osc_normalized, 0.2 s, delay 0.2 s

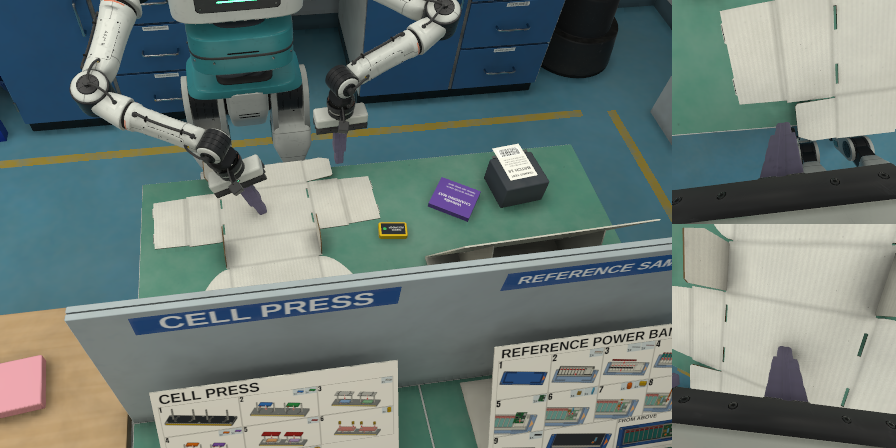R 484 -10 15, 0 34 -94, 2 -94 -34, 0. L 369 212 41, 0 1 -100, 2 -100 -1, 0. Base. Camera 1465 -45 1272, -58 14 -81, 19 98 3

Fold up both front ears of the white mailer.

[0.000, 0.000, 0.000, 0.000, 0.000, 0.000, 1.00, 0.008, 0.004, -0.003, 0.000, 0.000, 0.000, 1.00, 0.000, 0.000, 0.000]
